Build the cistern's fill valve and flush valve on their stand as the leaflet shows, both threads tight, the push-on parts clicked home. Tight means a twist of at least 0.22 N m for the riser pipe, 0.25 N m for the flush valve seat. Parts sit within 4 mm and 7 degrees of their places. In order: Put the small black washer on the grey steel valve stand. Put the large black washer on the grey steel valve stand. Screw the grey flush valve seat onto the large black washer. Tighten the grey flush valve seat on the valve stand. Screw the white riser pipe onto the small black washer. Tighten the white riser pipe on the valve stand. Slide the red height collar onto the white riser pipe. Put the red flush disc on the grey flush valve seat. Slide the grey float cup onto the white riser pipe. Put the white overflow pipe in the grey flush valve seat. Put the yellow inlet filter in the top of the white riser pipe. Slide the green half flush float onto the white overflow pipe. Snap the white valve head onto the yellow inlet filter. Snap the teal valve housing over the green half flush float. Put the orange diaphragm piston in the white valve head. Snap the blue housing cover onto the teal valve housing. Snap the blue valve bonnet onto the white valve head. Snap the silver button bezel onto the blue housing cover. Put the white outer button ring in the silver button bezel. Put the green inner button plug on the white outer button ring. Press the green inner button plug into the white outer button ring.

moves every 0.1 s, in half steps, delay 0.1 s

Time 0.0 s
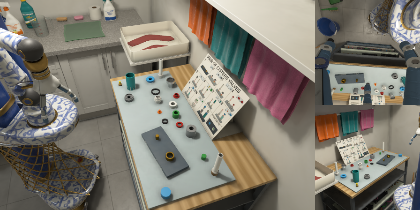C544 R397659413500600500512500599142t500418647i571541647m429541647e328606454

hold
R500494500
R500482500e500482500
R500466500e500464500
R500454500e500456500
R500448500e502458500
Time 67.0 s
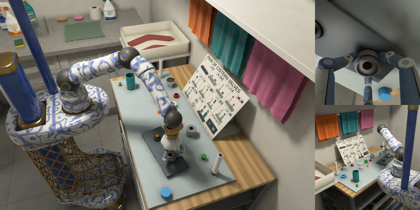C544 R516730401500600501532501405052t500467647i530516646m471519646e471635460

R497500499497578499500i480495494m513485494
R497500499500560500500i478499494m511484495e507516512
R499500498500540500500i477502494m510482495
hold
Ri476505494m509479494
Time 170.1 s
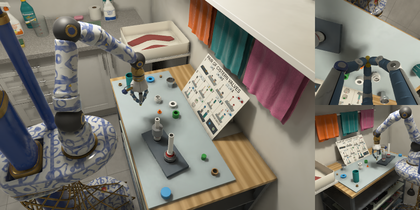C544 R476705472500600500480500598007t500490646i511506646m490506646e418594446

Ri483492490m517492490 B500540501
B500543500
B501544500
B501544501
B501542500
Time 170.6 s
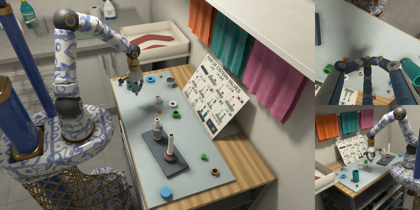C544 R469706494500600500479500598007t500490646i511506646m490506646e411594468

B500538500
B500533500
B500526501
B501518500
B500510500
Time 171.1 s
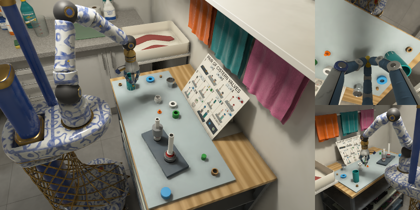C544 R463706512500600500479500598007t500490646i511506646m490506646e405594484

hold
hold
hold
hold
hold
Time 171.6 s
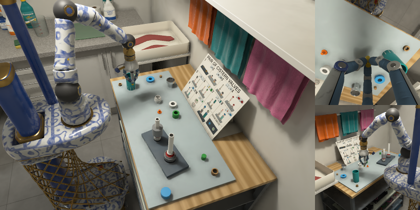C544 R463706513500600500479500598007t500490646i511506646m490506646e405594484

hold
hold
R509496479
R522490456
R535482434
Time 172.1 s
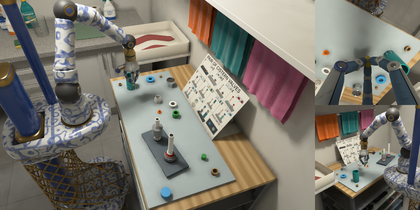C544 R465705508500600500479500598007t500490646i511506646m490506646e406592482

R542478416
R545476409e519488465
R548472410e517492470
R546470411e519492470
R546468411e519494472
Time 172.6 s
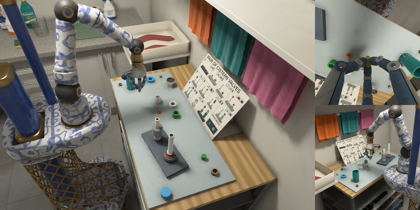C544 R478697484500600501479499598007t500490646i511506646m490506646e412589472

R546468411e520496478
R546468411e522500483
R546468412
R546470412
R546472411498502501500
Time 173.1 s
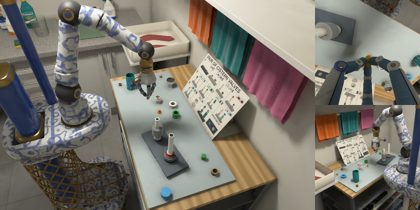C544 R491689459500600501479499598007t500490646i511506646m490506646e419589467

R545474409t500511494i483492489m517491489
R546482412e549516501
R544490418e554520501
R533498434e546518498
R521502454e533514496
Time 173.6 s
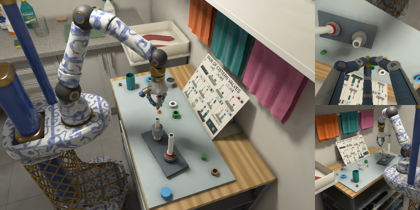C544 R502685437499600500480499598007t500490646i510506646m490506646e432593466

R513502472
R510502486
R504502494
hold
hold
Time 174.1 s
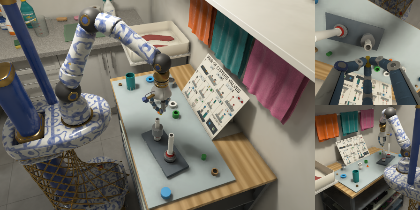C544 R504685433500600500480500598007t500490646i510506646m490506646e435595465

hold
R493502494
R488504490
R484508487
R482510487
R488510490
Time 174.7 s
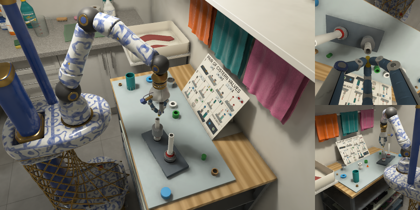C544 R502687430500600500480500598007t500490646i510506646m490506646e434594464

R493510494
R497512499
R500514500
R500514500
R500510500
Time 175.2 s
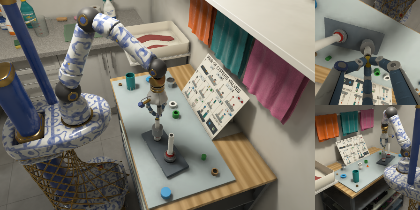C544 R500690429500600500480500598007t500490646i510506646m490506646e435594464

R500508500
R500510500
hold
hold
hold
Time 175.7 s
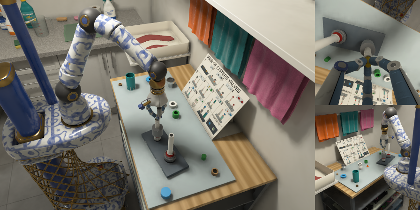C544 R500692429500600500480500598007t500490646i510506646m490506646e436594464

R500508500
R500514500
R500516500
R498514501
hold
hold
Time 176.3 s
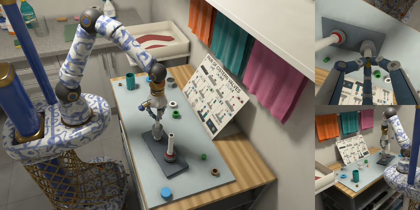C544 R500694429500600500480500598007t500490646i510506646m490506646e437595464

hold
R500502500
R500500500t500509496i487494493m513493492
Rt500503499i496498498m505498498
Rt500499500i501500500m499500500
Rt500499500i501501500m499500500
Rt500498500i501501500m499501500
Rt500498500i501501500m498501500
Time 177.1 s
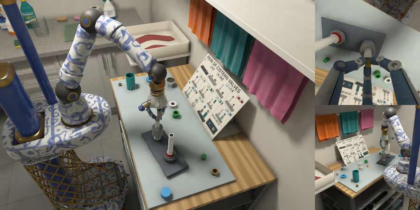C544 R500694429500600500480500598012t500487647i513507646m487507646e437595464

Rt500496499i503502499m497502499
hold
Rt500496500i502501500m498501500
hold
Ri501500501
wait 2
R500494500
